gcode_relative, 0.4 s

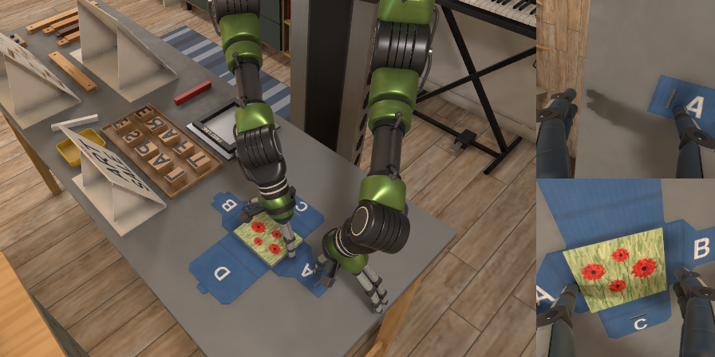R 482 132 33, -6 -16 -99, -39 -90 17, 126, tips 0 -76 145, 12 74 147, -12 73 147. L 528 340 28, 2 17 -99, -11 -98 -17, 126, tips 0 75 146, 12 -74 147, -12 -74 147. Base. Camera 970 445 845, -56 -37 -74, -51 86 -3

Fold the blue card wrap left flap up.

T1 G91 G1 X-1.2 Y-5.9 Z0.6 A-0.1 B0.1 C0.5 S126.1
T2 G91 G1 X0.8 Y0.1 Z-0.4
